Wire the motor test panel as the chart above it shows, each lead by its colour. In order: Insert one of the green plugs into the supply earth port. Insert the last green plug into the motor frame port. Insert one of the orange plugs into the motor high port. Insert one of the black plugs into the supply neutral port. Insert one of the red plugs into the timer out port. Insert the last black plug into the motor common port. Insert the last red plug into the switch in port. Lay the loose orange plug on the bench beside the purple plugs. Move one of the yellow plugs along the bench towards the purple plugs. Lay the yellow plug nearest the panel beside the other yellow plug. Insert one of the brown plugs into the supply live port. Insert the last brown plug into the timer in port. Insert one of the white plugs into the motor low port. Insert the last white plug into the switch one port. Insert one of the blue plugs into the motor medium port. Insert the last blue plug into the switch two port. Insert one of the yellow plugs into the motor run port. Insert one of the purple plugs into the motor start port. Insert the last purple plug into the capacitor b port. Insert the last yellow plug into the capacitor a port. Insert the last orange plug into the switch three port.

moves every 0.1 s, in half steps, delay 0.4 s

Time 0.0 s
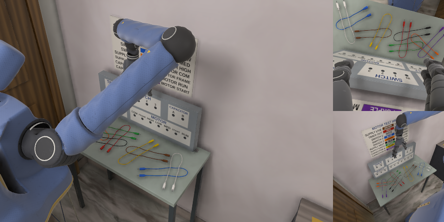C537 R465699560500600501409500541152t500408677i515590678m485590678e511591463

R497498498
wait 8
R497494501t500501500i500499500m500499500
R497486501t500509500i500491500m500491500
R496480499t500512500i500488500m500488500
R496484499t500511499i500489499m500489499
Rt500508499i500490499m500490499
Rt500506500i500489500m500489500
Rt500506500i500488500m500488500
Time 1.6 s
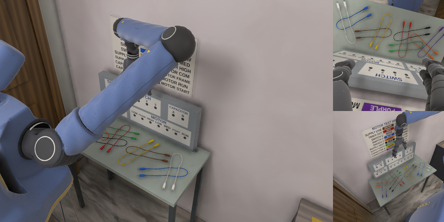C537 R465697561500600501409500541142t500417677i515581679m485581679e510591462

Rt500506500i500488500m500488500
Rt500507500i500488500m500488500
R495496497t500508500i500488500m500488500
R494494498t500509500i500488500m500488500
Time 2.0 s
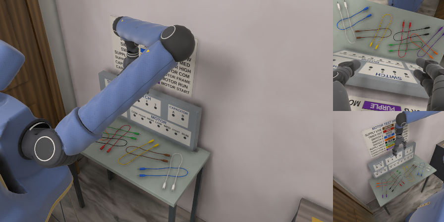C537 R465697561500600500409500541122t500425677i515569678m485569678e510590462

Rt500509500i500488497m500488497
Rt500509500i500488491m500488491
R497498498t500510500i500487485m500487485
Rt500510500i500488486m500488486
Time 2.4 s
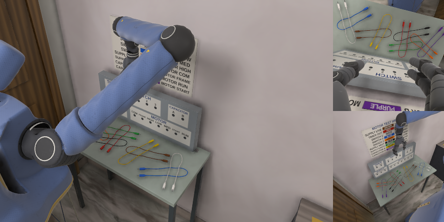C537 R464696561500600501409500541094t500436677i515553678m485553678e510590462

R497496498t500511494i500489491m500489491
R496490499t500512489i500490497m500490497
R496482499t500512484i500494499m500494499e502486501
R497472498t500512488i500495500m500495500e502474501
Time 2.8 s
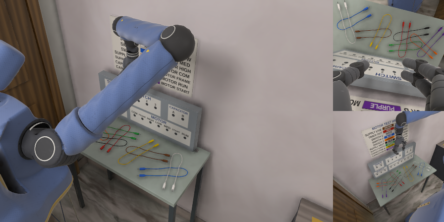C537 R464696560500600500409500541065t500448677i515535664m485535664e510590462

R497462498t500509493i500495500m500495500e504468501
R497456498t500507498e504466501
R497448501t500505500e501460498
R496450499t500505500e501462498
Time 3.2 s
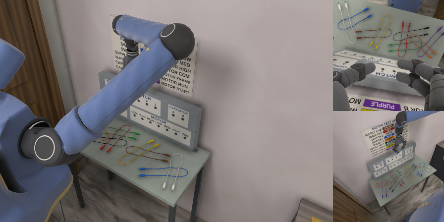C537 R464693561500600500409500541041t500463663i515526660m485526660e510588462

R496456499e503464499
R497458498t500505498i500497498m500497498e504464501
R497458498t500508496i500493497m500493497e504464501
R496456499t500502500i500501500m500501500e504464501
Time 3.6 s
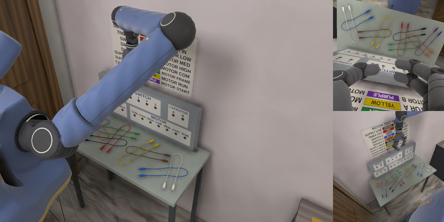C537 R464682560500600501409500541027t500472659i515522660m485522660e509577461

R496456499t500502500i500499500m500499500e503464502
R497458498t500498502i500504502m500504502e504464501
R497458498i500502501m500502501e504464501
R496456499e503462499
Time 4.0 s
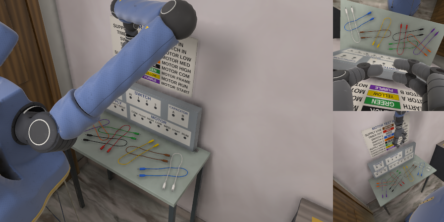C537 R464673560500600501409500541017t500479656i515518658m485518658e509568461

R496458499e502464501
R497458498e504466501
R497456498e504464501
R496456499e504462501
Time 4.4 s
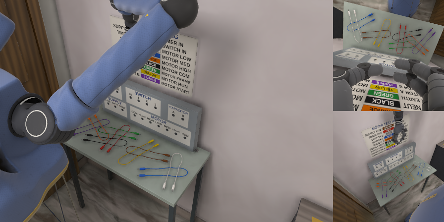C537 R464665560500600501409500541021t500477658i515521660m485521660e510561461

R496458499e503464502
R496456499e503464499
R497458498e503466499
R497458498e504466501
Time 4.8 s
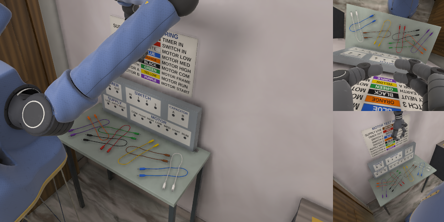C537 R464655560500600501409500541022t500477658i515521660m485521660e510550461

R497458498e504466501
R496462499e504466501
R496470499e505470503
R496480499e507480505
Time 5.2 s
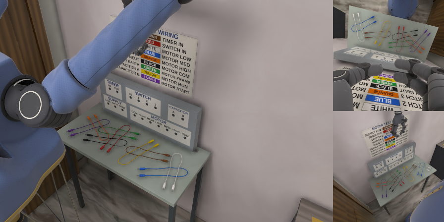C537 R464646560500600500409500541022t500477658i515521660m485521660e509541461

hold
hold
hold
R497494498
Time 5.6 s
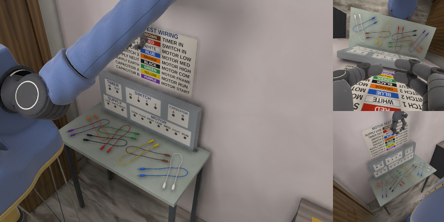C537 R464640560500600500409500541022t500477658i515521660m485521660e510534462

hold
R494496498
R483500500
R466506501500502500500
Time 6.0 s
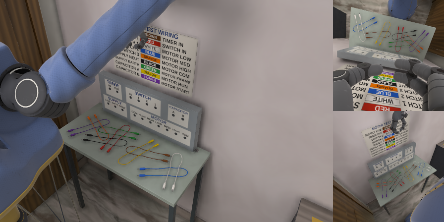C537 R464640560500600500409500541022t500477658i515521660m485521660e510534462

R443514502
R423522503500504500500e485500540
R405532508500504500500
R396536511500504500500
